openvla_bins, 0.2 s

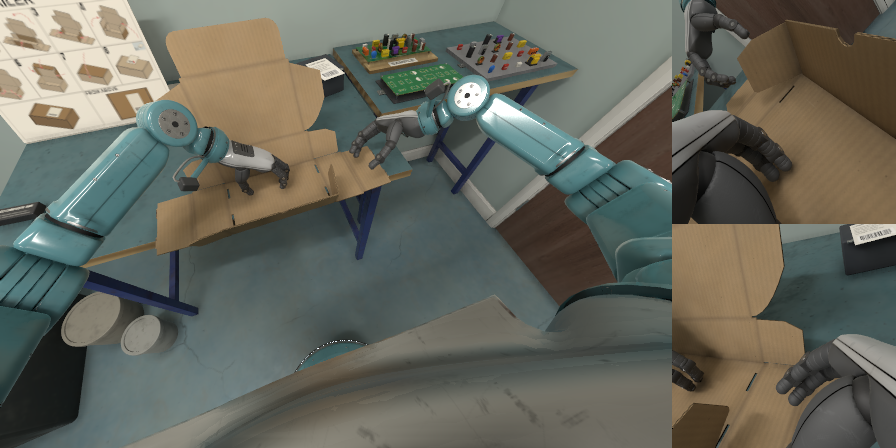R 66 -158 521, -65 73 22, -45 -60 66, 63, tips 15 8 124, 21 86 126, 4 85 126. L -168 -90 542, -2 44 90, -94 29 -16, 62, tips 15 -7 124, 21 -84 125, 4 -85 125. Base. Camera 1219, 0 -51 -86

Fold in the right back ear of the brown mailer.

110 98 144 126 165 127 165 128 128 128 128 128 128 128 128 128 128 128 128 128 128 128 127 129 127 128 128 127 128 128 128 128 128 128 128
